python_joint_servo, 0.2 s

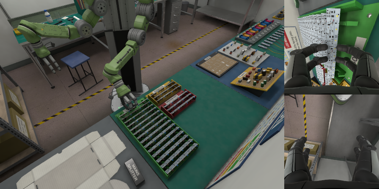R joints 55 -33 74 72 119 150 16, 277 -476 152, 0 0 -100, 67 74 0, 126, tips 18 -74 147, 18 74 147, -18 74 147, -18 -74 147. L joints -33 5 30 49 108 83 -125, 606 63 44, 61 43 -67, -54 -39 -75, 19, tips 18 18 130, 18 -17 130, -18 -17 130, -18 17 130. Torso joints 758. Base. Camera 1126 112 736, -67 1 -74, 6 100 -4
right.servo_j([0.955, -0.583, 1.298, 1.264, 2.068, 2.611, 0.279])
right.gripper.move(0.126)
right.move_thumb(0.018, -0.074, 0.147)
right.move_index(0.018, 0.074, 0.147)
right.move_middle(-0.018, 0.074, 0.147)
right.move_ring(-0.018, -0.074, 0.147)
left.servo_j([-0.578, 0.096, 0.524, 0.857, 1.893, 1.457, -2.174])
left.gripper.move(0.019)
left.move_thumb(0.018, 0.018, 0.130)
left.move_index(0.018, -0.017, 0.130)
left.move_middle(-0.018, -0.017, 0.130)
left.move_ring(-0.018, 0.017, 0.130)
torso.move(0.758)
base.move(0.000, 0.000, 0.000)

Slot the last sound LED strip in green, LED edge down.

left.servo_j([-0.579, 0.087, 0.527, 0.863, 1.911, 1.458, -2.177])
left.gripper.move(0.015)
left.move_thumb(0.018, 0.016, 0.129)
left.move_index(0.017, -0.015, 0.129)
left.move_middle(-0.019, -0.013, 0.128)
left.move_ring(-0.019, 0.013, 0.128)
